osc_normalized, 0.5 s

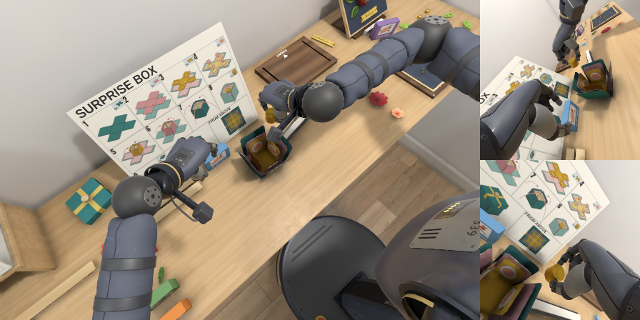R 527 4 119, 15 -13 -98, 99 7 14, 19, tips 15 24 124, 16 69 125, 7 45 63, -10 43 55, -22 42 51. L 498 226 143, 11 -21 -97, -46 86 -24, 24, tips 15 -19 125, 15 -72 125, 6 -43 74, -10 -40 66, -22 -39 60. Base. Camera 255 275 653, 36 -20 -91, -60 -80 -6

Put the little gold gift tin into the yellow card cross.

[-0.342, 0.397, -0.013, 0.006, -0.005, -0.048, 0.92, 0.000, 0.000, 0.000, 0.000, 0.000, 0.000, 0.000, 0.000, 0.000, 0.000, 0.000, 0.000, 0.000, 0.000, 0.000, 0.000, 0.000, 0.000, 0.000, 0.000, 0.000, 1.00, 0.006, -0.115, -0.024, 0.015, 0.129, -0.030, 0.001, -0.002, -0.011, 0.000, 0.000, -0.012, 0.006, 0.000, -0.012, 0.000, 0.000, 0.000]
